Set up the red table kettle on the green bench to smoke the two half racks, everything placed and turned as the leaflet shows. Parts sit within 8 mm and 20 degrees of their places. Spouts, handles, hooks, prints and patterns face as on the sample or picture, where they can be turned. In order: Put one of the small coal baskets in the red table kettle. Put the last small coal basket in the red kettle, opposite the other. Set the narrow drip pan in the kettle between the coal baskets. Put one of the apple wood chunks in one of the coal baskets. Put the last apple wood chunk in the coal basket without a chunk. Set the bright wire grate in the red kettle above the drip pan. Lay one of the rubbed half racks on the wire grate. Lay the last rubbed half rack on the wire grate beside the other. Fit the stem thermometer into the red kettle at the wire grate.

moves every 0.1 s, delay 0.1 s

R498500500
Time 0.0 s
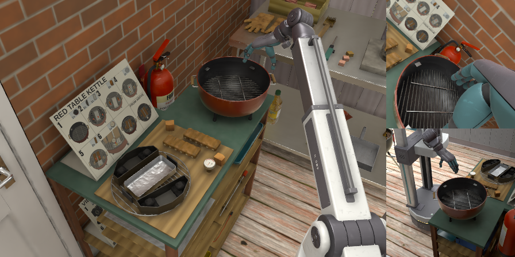C545 R565696539500600501409500541093t515490622i521603619m504605623r487605619l472601598e592656508

R498497500
R498490500e500490500
R499482500e500482500
R499476500e500476500
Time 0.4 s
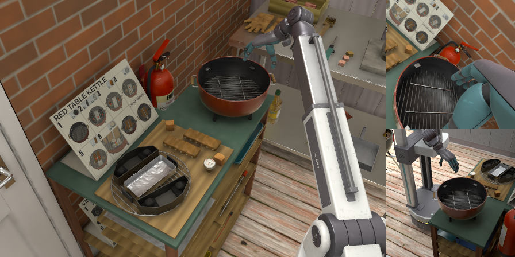C545 R564692539500600501409499541093t515490622i521603619m504605623r487605619l472601598e592651508

R499476500e500476500
R498477500e500477500
R498483500e499482500
R498492499
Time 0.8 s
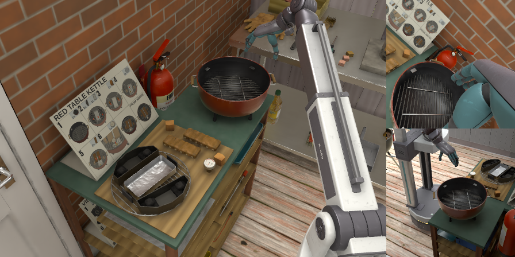C545 R565683539500600501409500541093t515490622i521603619m504605623r487605619l472601598e592642508

hold
hold
hold
hold
hold
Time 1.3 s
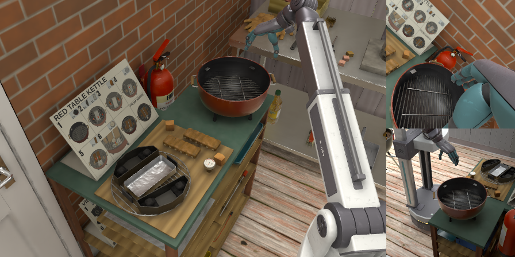C545 R565682539500600501409500541093t515490622i521603619m504605623r487605619l472601598e592641507

B500497500
B498492500
R499500502 B497484500
B496477500
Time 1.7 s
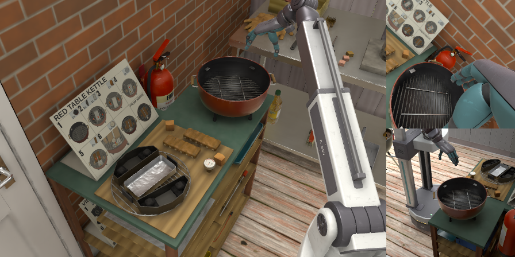C545 R566682541500600501409500541093t515490622i521603619m504605623r487605619l472601598e594641510

B495470500
B493465500
B492459500
B491453499
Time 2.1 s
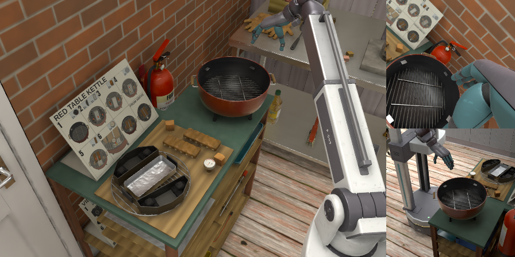C545 R575682554500600501409500541093t515490622i521603619m504605623r487605619l472601598e602641523

B491450499
B490446500
B490443500
B489441500
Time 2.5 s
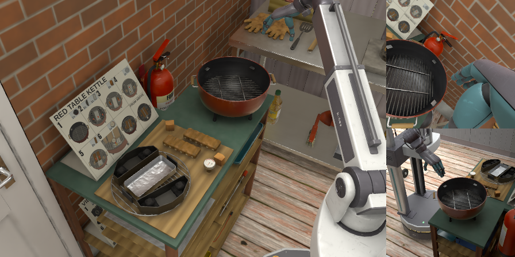C545 R588682573500600501409500542093t515490622i521603619m504605623r487605619l472601598e616641542

B489441500
R499500500 B489441500
B489443499
B490444499
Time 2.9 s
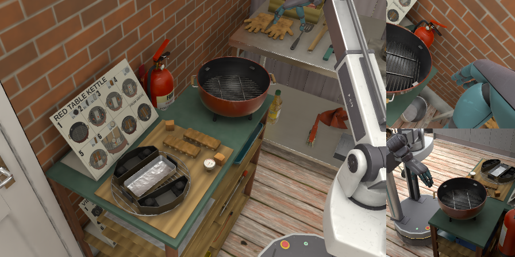C545 R603682594500600501409500542093t515490622i521603619m504605623r487605619l472601598e631641562

B490447500
B491452500
B492456500
B493461500
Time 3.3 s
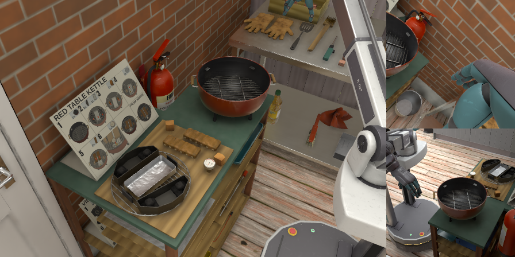C545 R616682612500600501409499542093t515490622i521603619m504605623r487605619l472601598e643641580

B494466500
B495473500
B496480500
B497487500
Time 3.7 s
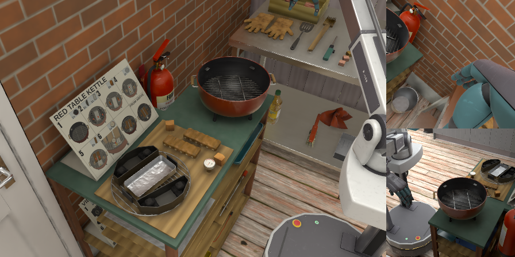C545 R623682622500600501409500542093t515490622i521603619m504605623r487605619l472601598e650641590

hold
hold
hold
hold
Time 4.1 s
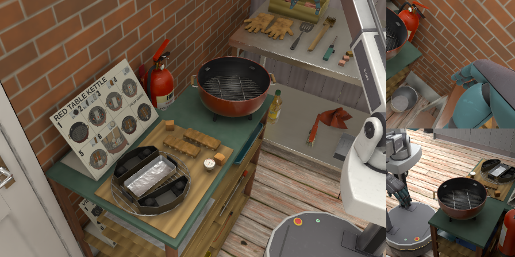C545 R623682622500600501409500542093t515490622i521603619m504605623r487605619l472601598e651641591

hold
hold
Ri501500500r500495501l500499500
Rm501500500r500474502l501486506
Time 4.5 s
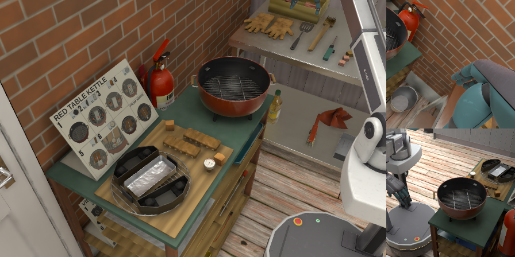C545 R624682623500600501409500542093t515490622i521603619m504605623r487604620l472601599e651641591

Ri502500500m502500500r501442487l504458504
Rm502500500r503438465l508441486
Rr504459462l508450469
Rr503484472l506474470
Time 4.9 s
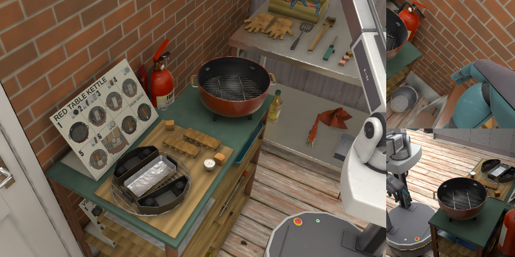C545 R624682622500600501409500542093t515490622i523603619m506605623r490536592l479541589e651641591

Rl503492483
Rr500499495
R496499497r500499497l501499497
R490499491l501500498
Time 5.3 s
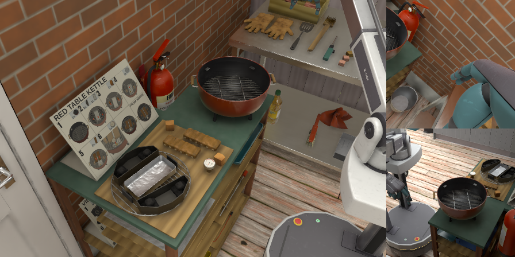C545 R623682622500600501409499542093t515490622i523603619m506605623r491532579l481532572e650641591

R482500481
R474504471500501500500
R467509463500502500500
R464511459500502499500
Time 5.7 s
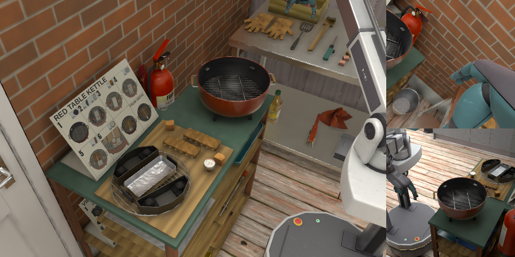C545 R612684608500600501410499543093t515490622i523603619m506605623r491531578l482533570e643643579

R462512458499502499500t500503500i500498501m500497500
R462513458499503500500t500507500i500494502m500493500
R463513459499504500500t500509500i500492503m500491500
R463513459500503500500t500510500i500490503m500490500
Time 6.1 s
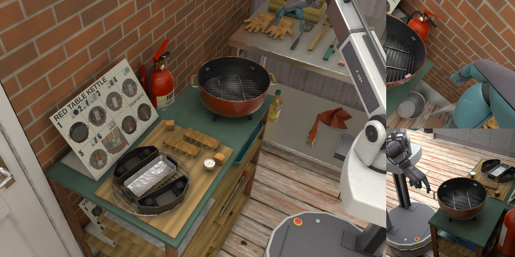C545 R599689592501600500412501547087t515497622i523598621m506599623r491531578l482533570e630649560

R463513459500503499500t500511500i500490502m500489500
R463513459499503499500t500511500i500490501m500489500
R463514459499503500500t500510500i500490501m500489500
R462514459499503500500t500507500i500490500m500489500
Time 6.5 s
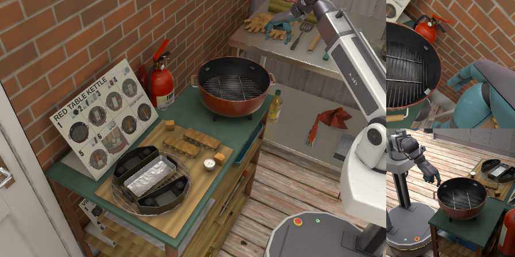C545 R582696572502600500414502552057t515511622i523583623m506583623r491531578l482533570e617654542

R462514461499503500500t500506500i500489500m500489500
R461514461499504500500t500505500i500491500m500489500
R461515461500504500500t500506500i500491500m500489500
R461514462500503500500t500507500i500491500m500490500
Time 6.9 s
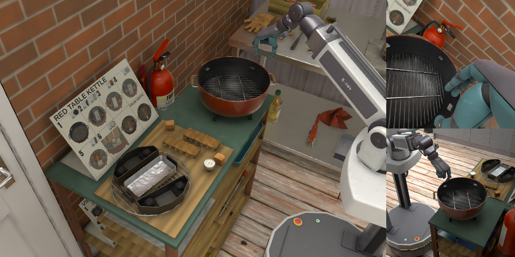C545 R566702554503600500418502556037t515518622i523571623m506569623r491531578l482533570e605659526

R460514463499503500500t500508500i500493500m500495500
R460514463499503500500t500508500i500493500m500495500
R461515463499503500500t500509500
R461515461499503500500t500505500
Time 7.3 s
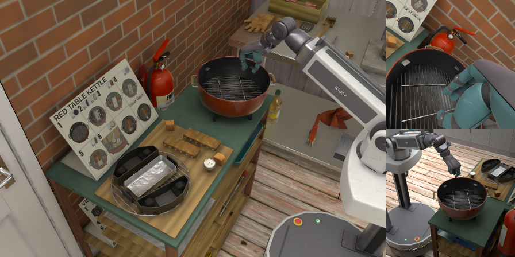C545 R552707540503600499420503560021t515527622i523563623m506563623r491531578l482533570e592664511

R462514460499503500500t500505500
R464514460500503500500t500504499i500498500m500498499r500500499
R466514459500503500500t500509497i500495499m500496498r500499497l501499498
R466516457499503500500t500502500i501500500m500501500r500500499l501500500
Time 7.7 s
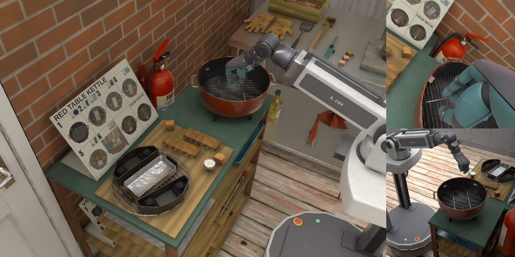C545 R537713522504600498423504564012t515534621i523560622m506560622r491531578l482532570e579669496

R467515457499503500500m500502501
R468515457499503500500i500503500r500500501
R468516457499503500500
R468516458499503500500l500500501
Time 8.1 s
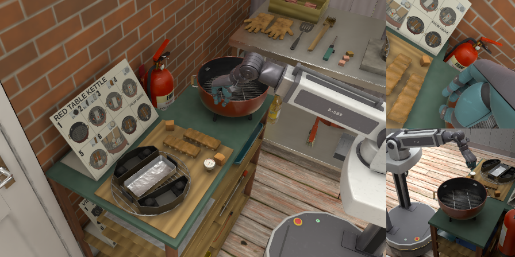C545 R524720502504600497426505567014t515533622i524562622m506562623r491531578l482532570e568674480

R467516458499503500500
R466516459499503499500
R465516459499504499500
R466516460499504500500
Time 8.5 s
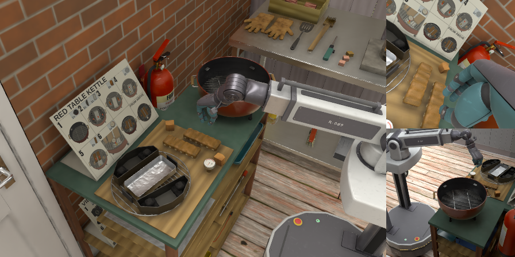C545 R508728481505600496431506572014t515533622i524562622m506562623r491531578l482532570e554679465

R465516459499503500500
R465516460499503500500
R465517461499503500500
R465517461499503500500
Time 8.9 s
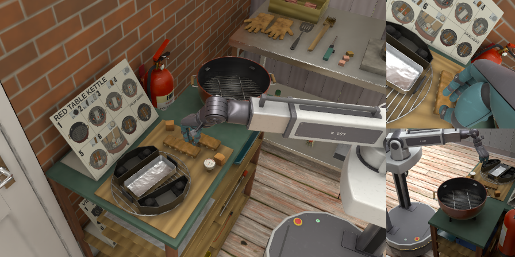C545 R496734466505600496434507574014t515533622i524562622m506562623r491531578l482532570e539685449

R465518461498503500500
R465518461499503500500
R466519462499502500500
R468518464499501501500
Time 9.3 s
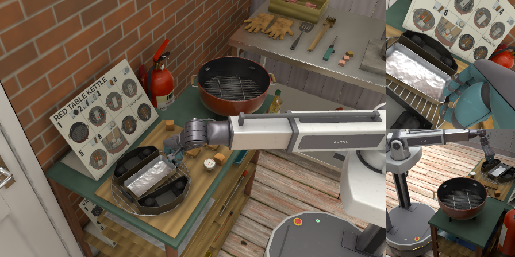C545 R481742448506600494437508577014t515533622i524562622m506562623r491531578l482532570e523691434

R473518470
R481515479
R490510489
R496505496
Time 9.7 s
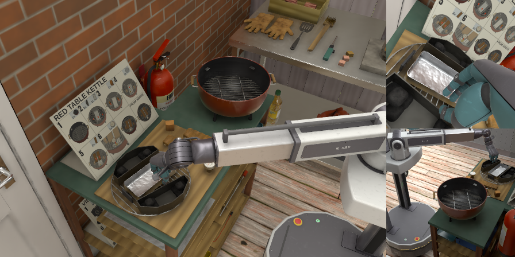C545 R473748438505600494437508577014t515533622i524562622m506562623r491531578l482532570e515696425

hold
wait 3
R500499502
hold
R500499502
